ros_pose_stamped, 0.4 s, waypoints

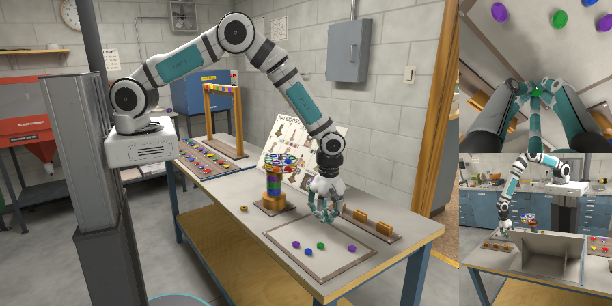R 599 -222 37, 0 0 -100, -23 97 0, 17, tips 0 -15 147, 16 -5 147, 10 15 147, -10 13 147, -14 -5 147. Base. Camera 121 -896 535, 23 92 -32, 96 -26 -6
pose: {position: {x: 0.5992, y: -0.2220, z: 0.0371}, orientation: {x: 0.117, y: -0.993, z: 0.000, w: 0.002}}
gripper: {position: 0.0170}
thumb: {thumb_x: 0.0000, thumb_y: -0.0151, thumb_z: 0.1470}
index: {index_x: 0.0161, index_y: -0.0055, index_z: 0.1474}
middle: {middle_x: 0.0103, middle_y: 0.0147, middle_z: 0.1469}
ring: {ring_x: -0.0102, ring_y: 0.0128, ring_z: 0.1470}
little: {little_x: -0.0144, little_y: -0.0047, little_z: 0.1467}
base: {forward: 0.0000, left: 0.0000, turn_left: 0.000}

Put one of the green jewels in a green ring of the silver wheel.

pose: {position: {x: 0.5892, y: -0.2080, z: 0.1204}, orientation: {x: 0.158, y: -0.987, z: 0.001, w: 0.001}}
gripper: {position: 0.0023}
thumb: {thumb_x: 0.0000, thumb_y: -0.0055, thumb_z: 0.1418}
index: {index_x: 0.0015, index_y: -0.0008, index_z: 0.1392}
middle: {middle_x: 0.0023, middle_y: 0.0027, middle_z: 0.1398}
ring: {ring_x: -0.0015, ring_y: 0.0013, ring_z: 0.1397}
little: {little_x: -0.0019, little_y: -0.0007, little_z: 0.1396}
base: {forward: 0.0001, left: -0.0009, turn_left: 0.000}
